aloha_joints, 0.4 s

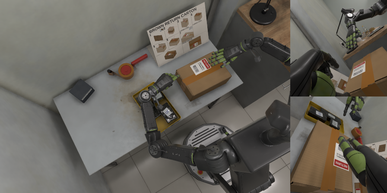R joints 58 53 -51 99 97 -72 -38, 477 -189 215, 3 5 -100, 26 97 6, 29, tips 55 104 74, 27 143 97, 5 153 102, -18 145 97, -40 123 85. L joints 40 41 -32 79 128 -66 -76, 519 144 221, 12 -69 -71, -13 70 -70, 40, tips 15 -9 124, 15 -85 125, 7 -44 75, -10 -41 66, -21 -40 59. Torso joints 424. Base. Camera 147 449 1482, 28 -8 -96, -46 -89 -6
[0.693, 0.715, -0.558, 1.381, 2.227, -1.156, -1.327, 0.42, 0.015, -0.009, 0.124, 0.015, -0.085, 0.125, 0.007, -0.044, 0.075, -0.010, -0.041, 0.066, -0.021, -0.040, 0.059, 1.016, 0.922, -0.888, 1.733, 1.689, -1.261, -0.668, 0.31, 0.055, 0.104, 0.074, 0.027, 0.143, 0.097, 0.005, 0.153, 0.102, -0.018, 0.145, 0.097, -0.040, 0.123, 0.085, 0.424, 0.000, 0.000, 0.000]

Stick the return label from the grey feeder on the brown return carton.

[0.670, 0.862, -0.516, 1.658, 2.265, -1.064, -1.139, 0.42, 0.015, -0.009, 0.124, 0.015, -0.084, 0.125, 0.007, -0.044, 0.075, -0.010, -0.041, 0.066, -0.021, -0.040, 0.059, 1.048, 1.154, -0.802, 1.779, 1.902, -1.371, -0.765, 0.30, 0.056, 0.104, 0.074, 0.027, 0.143, 0.097, 0.004, 0.153, 0.103, -0.018, 0.145, 0.097, -0.040, 0.123, 0.085, 0.424, 0.000, 0.000, 0.000]
